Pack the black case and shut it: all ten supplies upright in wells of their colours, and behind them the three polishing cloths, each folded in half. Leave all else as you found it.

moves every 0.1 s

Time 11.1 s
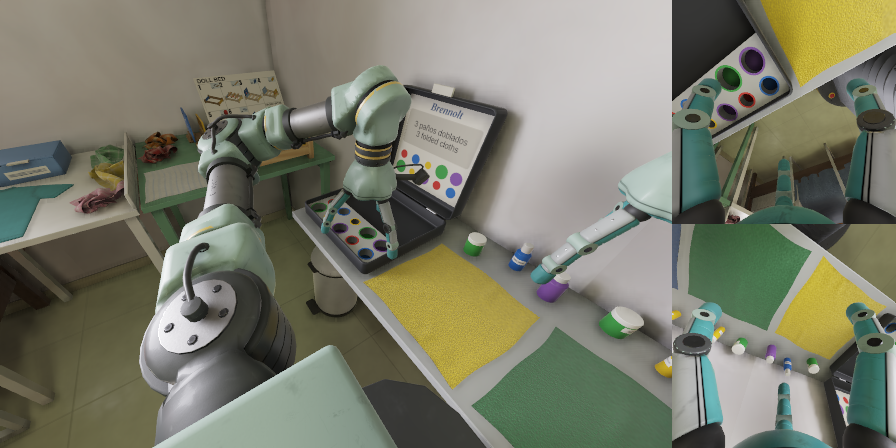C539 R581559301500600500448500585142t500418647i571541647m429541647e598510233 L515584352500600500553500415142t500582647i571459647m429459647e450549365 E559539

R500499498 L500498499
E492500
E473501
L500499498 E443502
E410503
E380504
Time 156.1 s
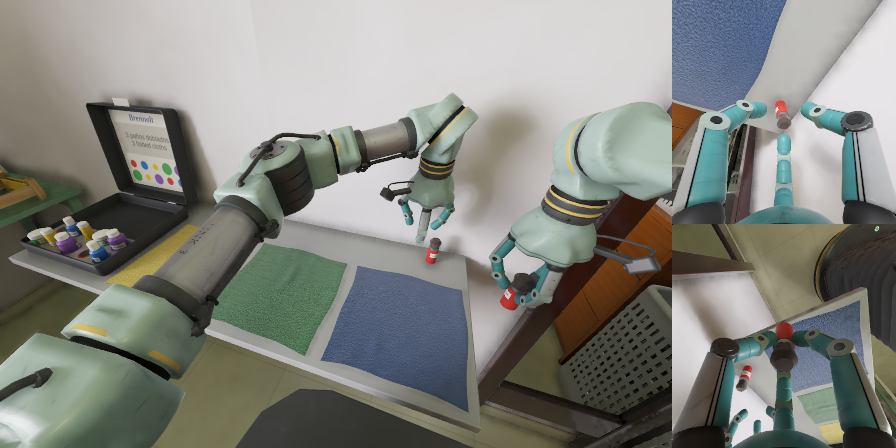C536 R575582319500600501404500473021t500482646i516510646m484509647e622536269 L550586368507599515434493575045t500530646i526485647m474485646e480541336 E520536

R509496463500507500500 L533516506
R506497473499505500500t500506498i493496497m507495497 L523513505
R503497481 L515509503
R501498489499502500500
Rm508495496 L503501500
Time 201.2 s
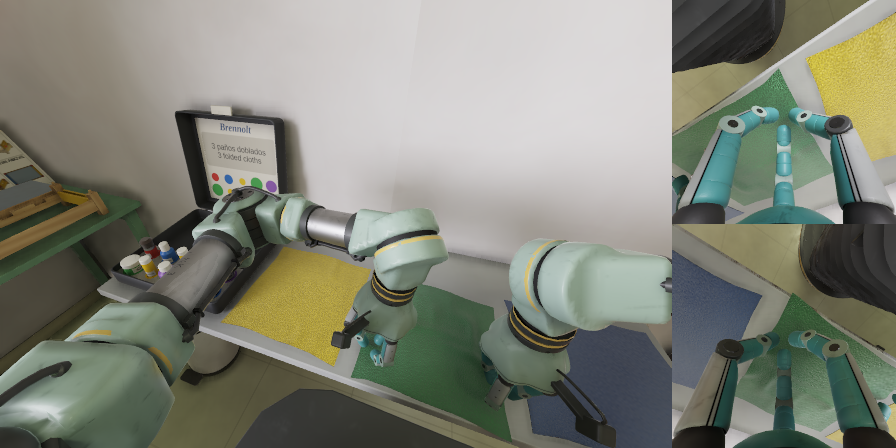C537 R564610293508600497406509534014t500485647i513507647m487508647e622538270 L517610311492600503406491534014t500515647i513492647m487492647e462565342 E520536

R506496516 L505496515
R506496515 L505497515
R506496515 L505497515
R505496515e500507502 L505496515
R505496515e500506502 L505496516
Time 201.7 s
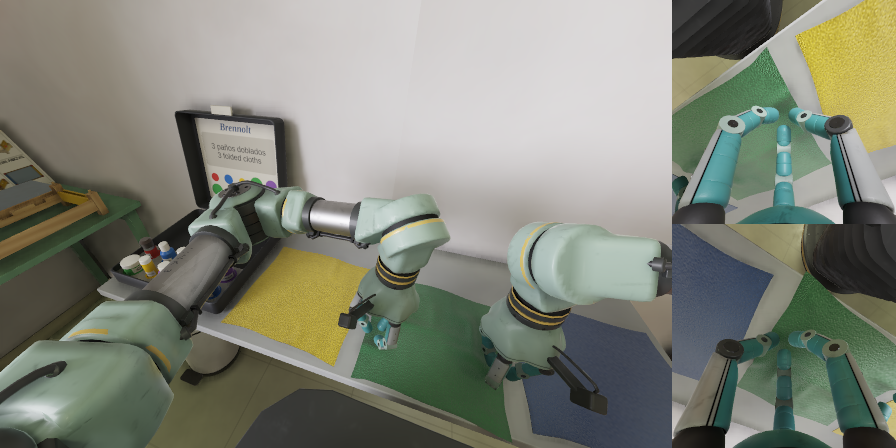C537 R566608300508600497406509534014t500485647i513507647m487508647e622539269 L519609317492600503406491534014t500515647i513492647m487492647e461562342 E520536

R505497516 L506496516
R505497515 L506496516
R505496515 L505496515
R505496514 L505497514
R504496513 L504497512
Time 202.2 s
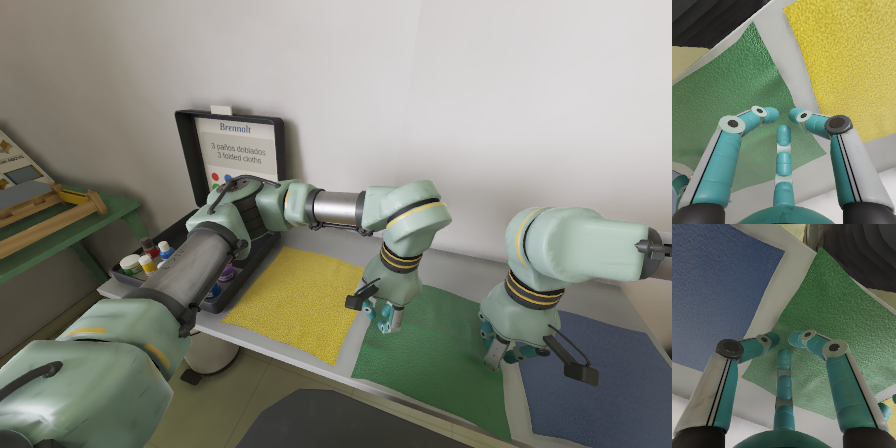C537 R568607306508600497406509534014t500485647i513507647m487508647e622539270 L522607324492600503406491534014t500515647i513492647m487492647e460560342 E520536

R503497511 L504497511
R502497508 L502497508
R501498505 L501498505
L500498502
hold
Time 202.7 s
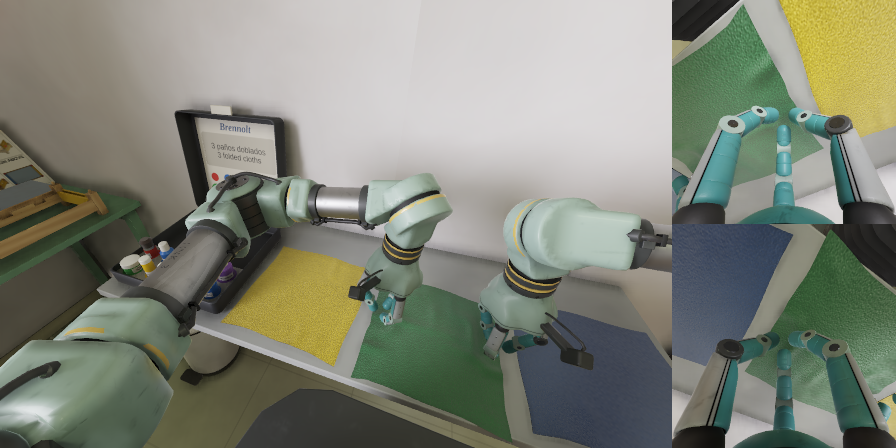C537 R569607309508600497406509534014t500485647i513507647m487508647e621540271 L523607327492600503406491534014t500515647i513492647m487492647e461559342 E520536

hold
hold
Rt500492500i507504500m493504500 Lt500508500i507496500m493496500
Rt500483500i514509500m485508500 Lt500517500i514492500m486492500
R500499499t500482500i516510500m484509500 L499500499t500518500i516491500m484491500
Rm488507500
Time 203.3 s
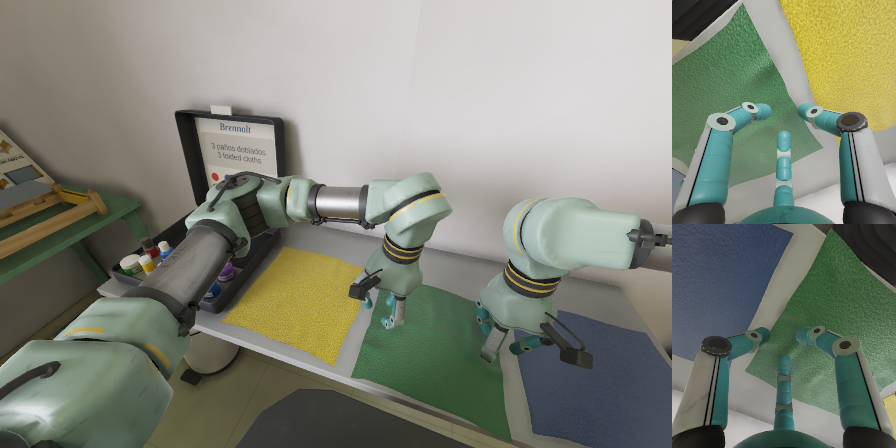C537 R570607309508600497406509534041t500471647i524514647m476514647e621540271 L523607327492600503406491534041t500530647i524486647m476486647e461559342 E520536

hold
Rt500498500 Lt500502500
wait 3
R499500499 L499500500
R500501499 L499501500
R500503499 L498502500
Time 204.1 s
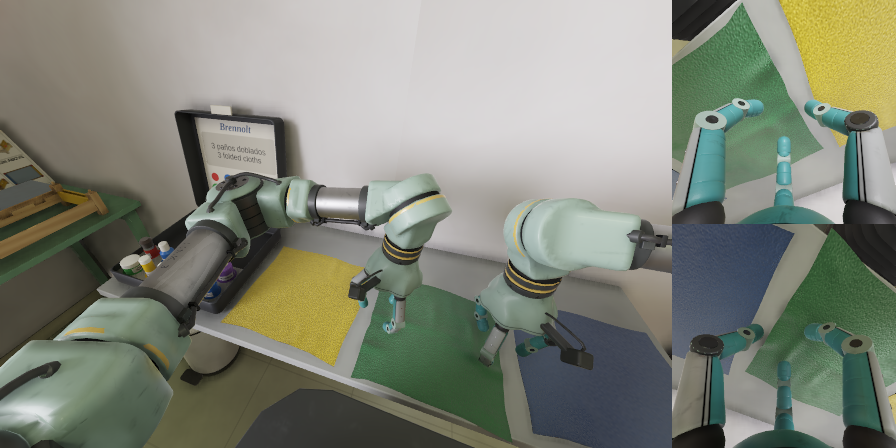C537 R570607309508600497406509534054t500465647i530518647m470518647e622540271 L523607327492600503406491534054t500535647i530482647m470483647e460559342 E520536

R501504499 L498503500
R501504499 L497504500
R501505499 L497506500
R502506499 L496507501
R502508499 L496508501
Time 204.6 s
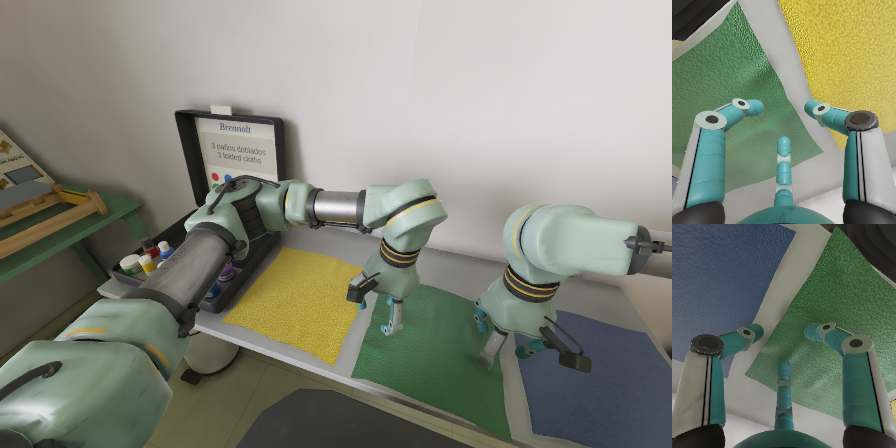C537 R570609309508600497406509534054t500465647i530518647m470518647e622542271 L522609328492600503406491534054t500535647i530482647m470483647e459561342 E520536

R502508498 L496508501
R502509498 L497509500
R501508498 L498509500
R501508499 L498508500
R500507499 L498507500
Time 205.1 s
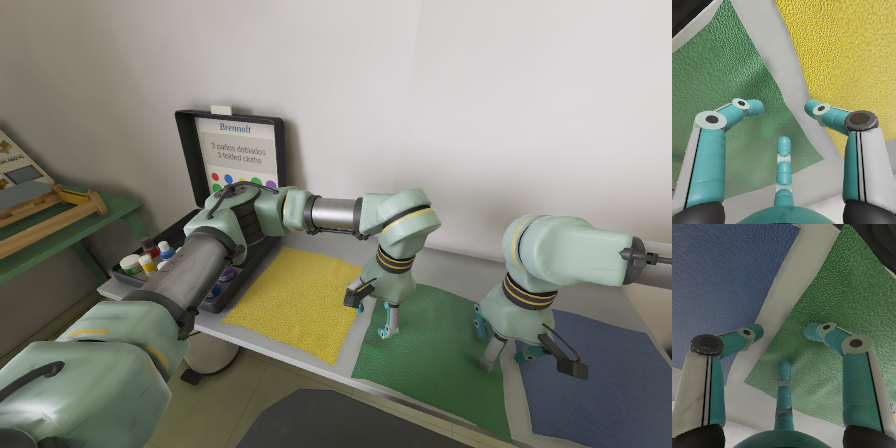C537 R571613309508600497406509534054t500465647i530518647m470518647e623544270 L521613328492600503406491534054t500535647i530482647m470483647e458563342 E520536

R500506499 L499506499
R499505499 L499506499
R499505499 L500505499
R499504499
L499502499
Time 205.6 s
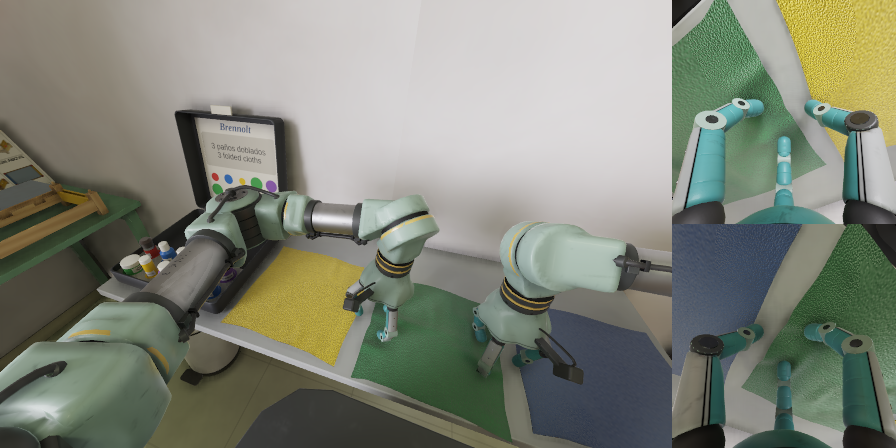C537 R571616309508600497406509534054t500465647i530517647m470518647e623546271 L521616328492600503406492534054t500535647i530483647m470483646e458565342 E520536

R499502499
L499502500
hold
R500502500500500500500 Lm500499500
Li500499500
hold
Ri500502501
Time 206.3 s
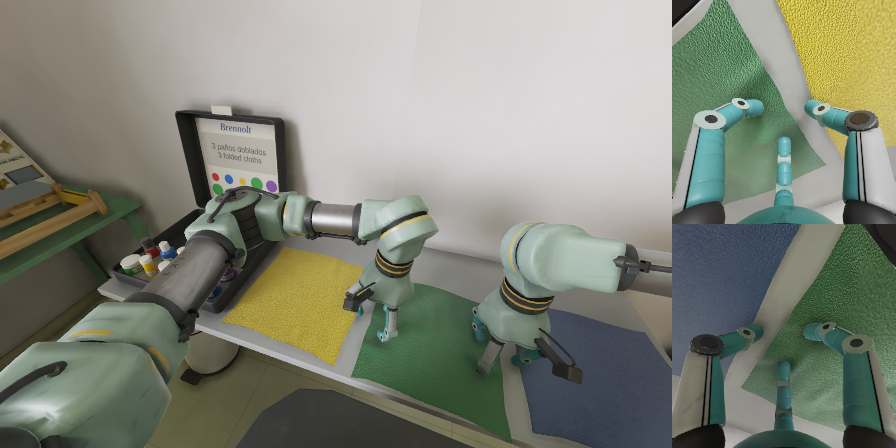C537 R571616309508600497406508534054t500465647i531517646m470517646e623547271 L521616329492600503406492534054t500535647i530483646m470483646e458565342 E520536

L499502499m499499501
R499502499t500509499i493497500m507497500 Lt500491500i493503501m506503501
Rt500513500i490495500m510495500 L500502499t500488500i490505501m509505501
R498502500t500512500i489495500m511495500 Lt500488500i490506500m510505500
Rt500512500i500502500m511494500 L501503500t500487500i487507499m500499499
Rt500505500m511494500 Lt500494500i486507499
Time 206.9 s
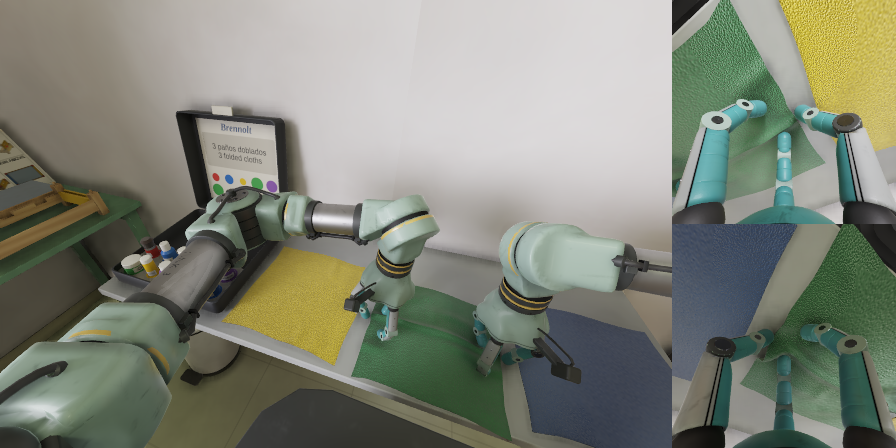C536 R569614311507600497406508534034t500479647i528514647m480512647e621545273 L520614330492600502406492534036t500521647i527485648m477487647e457564344 E520536

R500503502t500505500m505497500 L501503501t500494500i486507499
R498503501i498501500m501499499 L501504502t500497498i492503496m507504498
Rt500511495i483492495m514491492 Lt500488494i480509490m521512493
Rt500521488i470485486m526484482 L501504501t500479488i470516481m532518484
R499502500t500526483i462481477m532481474 L501501499t500476484i469517477m533519478
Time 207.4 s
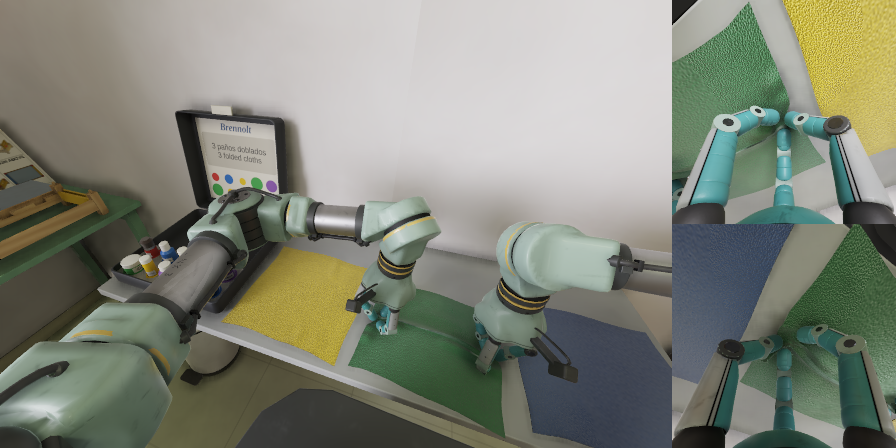C537 R570616310508600497406508534008t500492643i517509642m493505642e623547272 L522617328492600502406492534002t500506641i508496640m490494641e459566342 E520536

R498499499i474486483m525485479 Lt500482488i479512484m523514483
R497498499t500520487i482490488m525484480 L501498498i483510487
R497498499 L501498498i483511487m522513484
R497499500m525484479 Lt500481488i482511486
R497499500t500521486i481490487m526484478 L501499499m523514483
